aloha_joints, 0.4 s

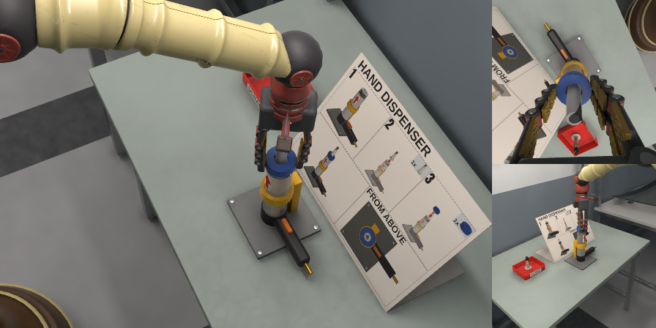R joints 38 48 16 55 0 61 -73, 645 -473 998, -1 0 -100, -59 81 0, 56. Torso joints 304. Camera 96 -819 2041, 41 32 -86, 65 -76 2
[0.656, 0.845, 0.274, 0.953, -0.004, 1.067, -1.280, 0.43, 0.304]

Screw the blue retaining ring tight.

[0.656, 0.836, 0.280, 0.961, -0.005, 1.058, -0.288, 0.36, 0.304]
